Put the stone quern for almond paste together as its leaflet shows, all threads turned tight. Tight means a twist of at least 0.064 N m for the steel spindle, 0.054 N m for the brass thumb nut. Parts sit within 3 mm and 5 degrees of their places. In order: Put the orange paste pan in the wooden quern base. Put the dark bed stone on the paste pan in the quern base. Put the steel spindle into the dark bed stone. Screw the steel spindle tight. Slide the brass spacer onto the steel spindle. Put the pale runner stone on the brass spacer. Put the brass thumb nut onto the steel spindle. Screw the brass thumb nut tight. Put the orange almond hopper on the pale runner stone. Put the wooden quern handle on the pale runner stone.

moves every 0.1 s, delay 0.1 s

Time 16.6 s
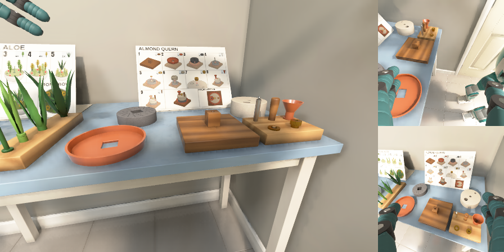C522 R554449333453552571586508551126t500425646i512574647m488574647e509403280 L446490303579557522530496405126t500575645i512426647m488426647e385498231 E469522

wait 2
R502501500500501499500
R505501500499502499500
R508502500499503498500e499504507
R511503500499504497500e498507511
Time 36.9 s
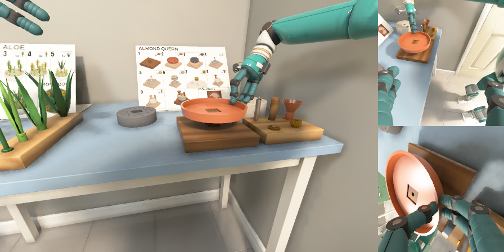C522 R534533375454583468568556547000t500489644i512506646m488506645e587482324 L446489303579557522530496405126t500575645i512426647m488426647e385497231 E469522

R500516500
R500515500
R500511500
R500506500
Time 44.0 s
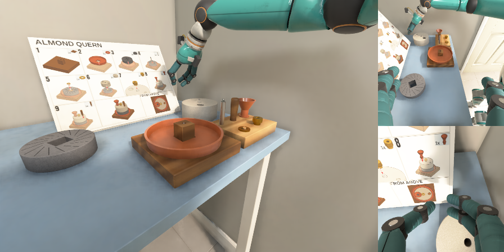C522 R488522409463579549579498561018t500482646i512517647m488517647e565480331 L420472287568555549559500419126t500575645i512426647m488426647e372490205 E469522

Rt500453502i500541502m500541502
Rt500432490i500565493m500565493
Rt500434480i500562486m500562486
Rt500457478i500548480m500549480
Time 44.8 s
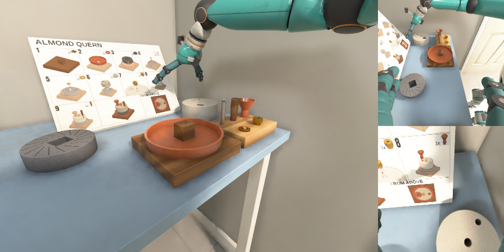C522 R488522409463579549579498561126t500403631i512600630m488600630e565480331 L420472287568555549559500419126t500575645i512426647m488426647e373490205 E469522

Rt500497496
R499500499t500503503i500494504m500494504
R494500493499499499500t500512510i500487509m500487509
R487500484498497497500i500487508m500487509
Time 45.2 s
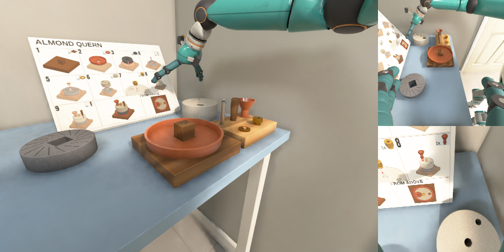C522 R488522409464579549579498561126t500400628i512599631m488599631e565480331 L420472287568555549559500419126t500575645i512426647m488426647e373490205 E469522

R477499473498494495500t500513510i500489507m500489507
R470500465497493493500t500506504i500492505m500492505
R466501461496492492500t500502502i500496503m500497502
R466501460495492492500t500506503i500494503m500492504
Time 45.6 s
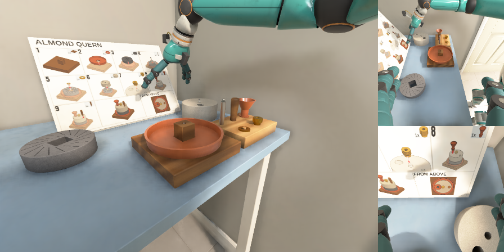C522 R477522396466584543573495568126t500414639i512586639m488585640e561480332 L420472287568555549559500419126t500575645i512426647m488426647e372490205 E469522

R466502459495491492500t500501500i500498501m500498501e474495502
R466503460495491493500t500507503i500493503m500493503e472495501
R465504460495491493500t500499500i500500501m500501499e470498499
R465504460495491493500t500499500e467499497
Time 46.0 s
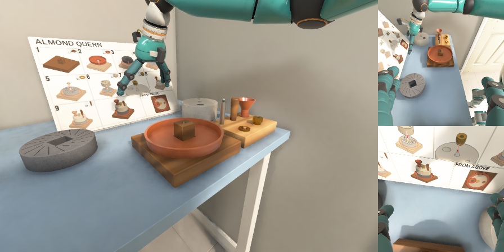C522 R463523379471590532563493577126t500418641i512581642m488580642e550478333 L420472287568555549559500419126t500575645i512426647m488426647e372490205 E469522

R466506460495491494500i500502499m500503499e466500496
R466506460495491494500e466500494
R466509460495491494500e464501492
R466511460495491494500
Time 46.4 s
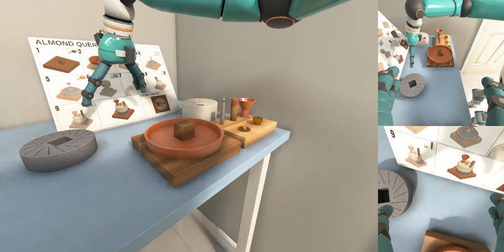C522 R448526361476595522551493586126t500416640i512583641m488583641e535478331 L420472287568555549559500419126t500575645i512426647m488426647e372490205 E469522

R467511461495491495500
R468514461495491495500
R469517463495492495500
R471520467495493496500
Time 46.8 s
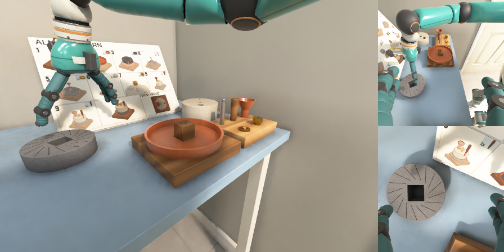C522 R434531344482598512539496592126t500416640i512583641m488583641e519480326 L420472287568555549559500419126t500575645i512426647m488426647e372490205 E469522

R480519477497494498500
R489515487498497499500
R496508495499499500500
R498503498
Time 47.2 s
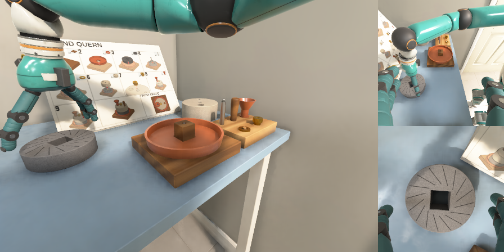C522 R426539335485599506533499595126t500416640i512583641m488583641e508483319 L420472287568555549559500419126t500575645i512426647m488426647e373490205 E469522

hold
hold
R500504501
R500509501
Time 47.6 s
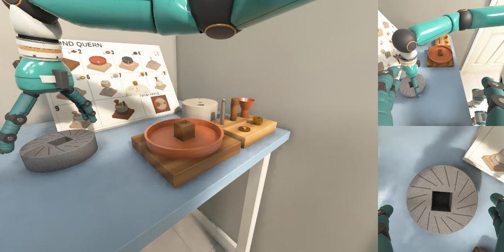C522 R426539335484599506532499595126t500416640i512583641m488583641e508484319 L420472287568555549559500419126t500575645i512426647m488426647e373490205 E469522

R500512501501500500500
R500512500
R499511500
R499511500
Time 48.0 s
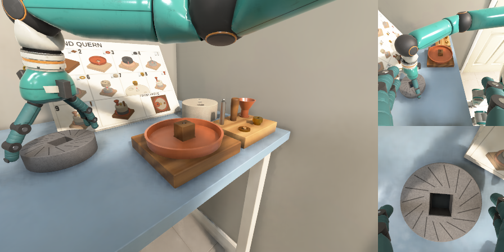C522 R426544335484599507532499595126t500416640i512583641m488583641e508486319 L420472287568555549559500419126t500575645i512426647m488426647e373490205 E469522

R500510500
R500508500e500500500
R500505500
hold
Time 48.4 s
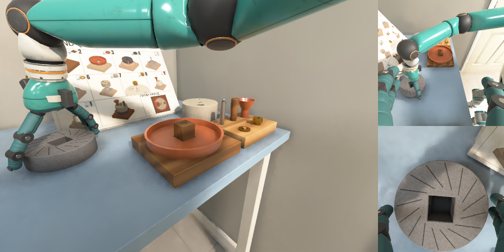C522 R425548336484598507532498595126t500416640i512583641m488583641e508488318 L420472287568555549559500419126t500575645i512426647m488426647e373490205 E469522

hold
Rt500505503i500497502m500495503
Rt500506504i500496503
Rm500495503
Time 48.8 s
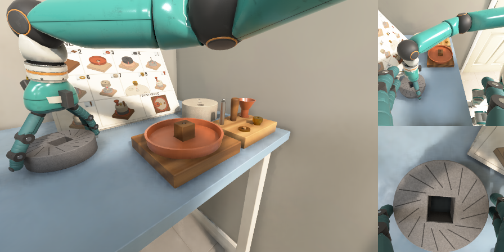C522 R426548336484598507532498595126t500418641i512582642m488581643e508487318 L420472287568555549559500419126t500575645i512426647m488426647e373490205 E469522

Rt500504502i500495503m500495503
Rt500503502i500494503m500495503
Rt500501501i500494503m500495502
Rt500498499i500499500m500498501
Rt500511504i500492503m500490504
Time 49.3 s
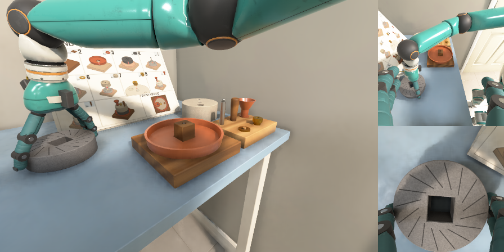C522 R426548336484598507532498595126t500421644i512576645m488576646e508487318 L420472287568555549559500419126t500575645i512426647m488426647e373490205 E469522

Rt500525507i500483505m500482505
Rt500535508i500474507m500473507
hold
Rt500535507i500471507m500471506
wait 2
R500497500
R500493500
R500490500
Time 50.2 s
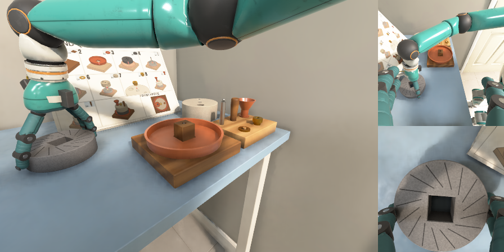C522 R426548335484599507532499595126t500426645i512574646m488573646e508487318 L420472287568555549559500419126t500575645i512426647m488426647e373491205 E469522

R500487500
R499488500
hold
R500492500
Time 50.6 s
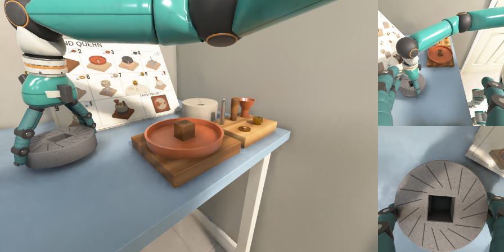C522 R426545336484599507532499595126t500425645i512574646m488573646e508486318 L420472287568555549559500419126t500575645i512426647m488426647e373490205 E469522

hold
hold
hold
hold
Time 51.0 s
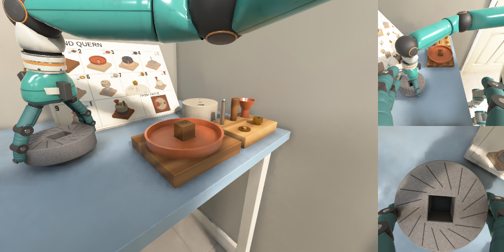C522 R426544336484599507532499595126t500425645i512574646m488573646e508486318 L420472287568555549559500419126t500575645i512426647m488426647e373490205 E469522

R505489499500501500500
R511481500500502500500
R519476501500503500500
R525477501500504500500
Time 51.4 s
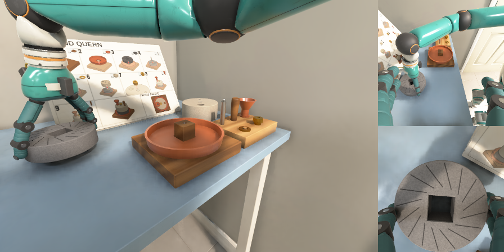C522 R428541336484599507534498594126t500425645i512574646m488573646e510485320 L420472287568555549559500419126t500575645i512426647m488426647e373490205 E469522

R530479502500505500500
R532480502500506500500
R533482502500506500500
R533483501500506500500e531494511
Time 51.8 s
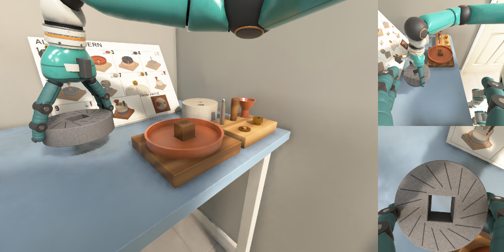C522 R440533336485598509541498591126t500425645i512574646m488573646e522483326 L420472287568555549559500419126t500575645i512426647m488426647e373490205 E469522

R533485502500506501500e532494510
R533486502499506501500e532494508
R533487502499506500500e531495507
R534487502500506500500e531494505
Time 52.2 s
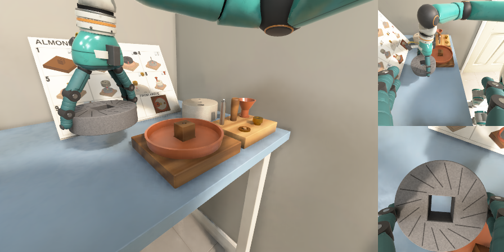C522 R452529337484598510548498588126t500425645i512574646m488573646e536481331 L420472287568555549559500419126t500575645i512426647m488426647e373491205 E469522

R535489501500506500500e532495504
R534488502500506500500e532493502
R534491502500506500500e532495501
R534491502500506500500e533494500
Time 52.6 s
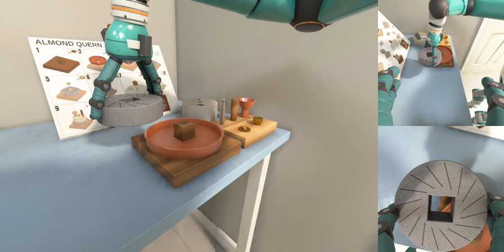C522 R468525338485598511557499582126t500425645i512574646m488573646e550480332 L420472287568555549559500419126t500575645i512426647m488426647e373491205 E469522

R535494502500506500500e533494498
R535494502500506500500e534493496
R535497502500506500500e534493495
R533502501500506500500e532495494
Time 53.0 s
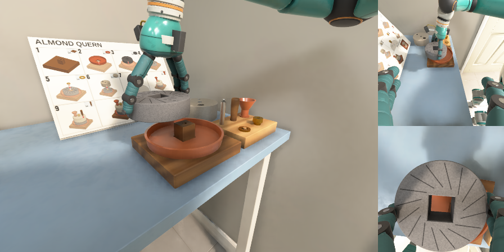C522 R483523339486598513564499577126t500425645i512574646m488573646e565477331 L420472287568555549559500419126t500575645i512426647m488426647e373490205 E469522

R525505501500505500500e525498494
R517506501500503500500e517499495
R508504500e508499497
Re503499499
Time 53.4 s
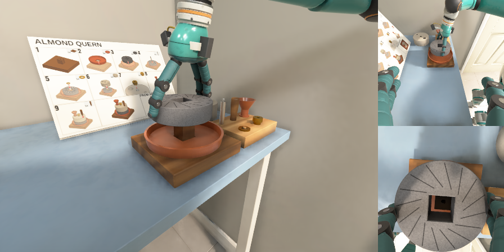C522 R495526340486598514569499572126t500425645i512574646m488573646e576476329 L420472287568555549559500419126t500575645i512426647m488426647e372490205 E469522

hold
hold
R501498499
R501500499
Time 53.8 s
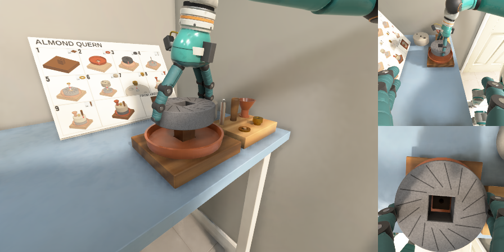C522 R495527340487598514569499572126t500425645i512574646m488573646e577477328 L420472287568555549559500419126t500575645i512426647m488426647e373491205 E469522

R500501499
R500501499
hold
hold
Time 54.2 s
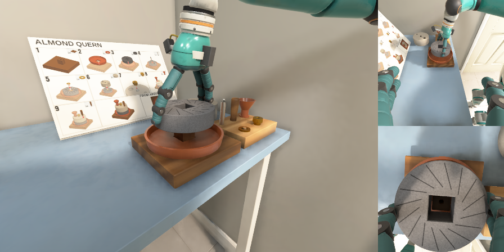C522 R495529340487598514569499572126t500425645i512574646m488573646e577478328 L420472287568555549559500419126t500575645i512426647m488426647e373490205 E469522

hold
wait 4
R500495499
hold
hold
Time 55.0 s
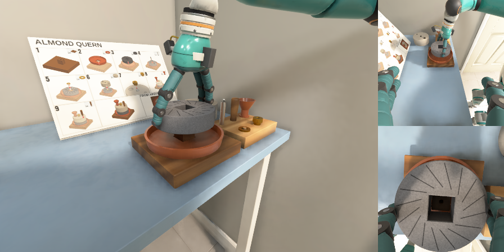C522 R495529340487598514569499572126t500425645i512574646m488573646e577478328 L420472287568555549559500419126t500575645i512426647m488426647e373490205 E469522

hold
R500498499500501500500
R500499499
R500501499
R500502500
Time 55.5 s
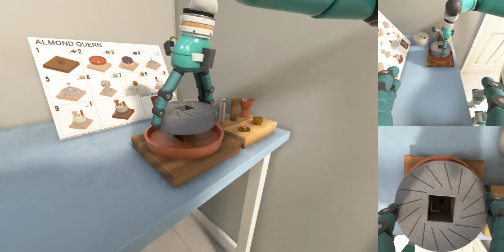C522 R495530339487598514570499572126t500425645i512574646m488573646e577478328 L420472287568555549559500419126t500575645i512426647m488426647e373490205 E469522

R501506500
R500510499
R500512499
R500511499
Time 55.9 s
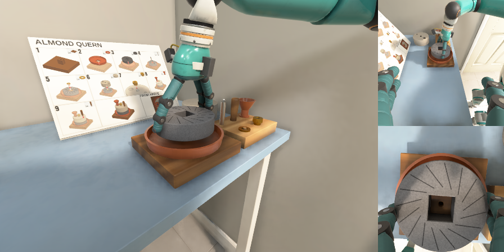C522 R495534340487598514570499572126t500425645i512574646m488573646e577480328 L420472287568555549559500419126t500575645i512426647m488426647e373491205 E469522

R500507499
R500502499
hold
hold
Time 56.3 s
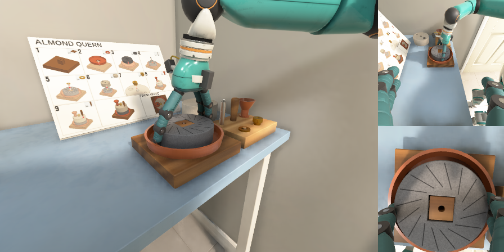C522 R495539340487598514570499572126t500425645i512574646m488573646e577483328 L420472287568555549559500419126t500575645i512426647m488426647e373491205 E469522

R500502500t500526506i500479506m500478505
Rt500508503i500493503m500493503
Rt500499500i500501500m500501500
Rt500498500i500502500m500502500
Rt500498499i500502499m500502499
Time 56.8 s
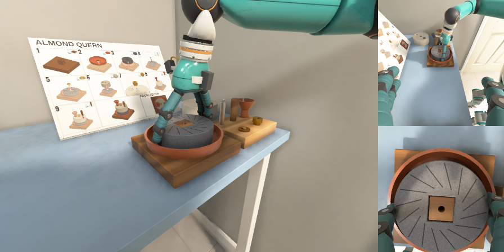C522 R495539340487598515570499572126t500423644i512576645m488576646e577483328 L420472287568555549559500419126t500575645i512426647m488426647e373491205 E469522

Rt500497499i500502499m500502499
Rt500497498
Rt500496498i500501499m500501499
hold
Rt500495498
hold
Rt500495497
Rm500501500
Rt500494497
hold
R500499499t500494497
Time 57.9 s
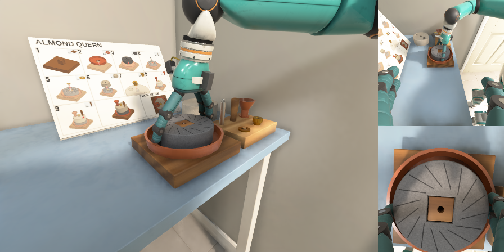C522 R495539340487598514570499572126t500422643i512579644m488577645e577483328 L420472287568555549559500419126t500575645i512426647m488426647e373491205 E469522

R500494499
R500486499t500494497m500502499
R500479499t500498499
R500475500t500503502i500499500m500501500
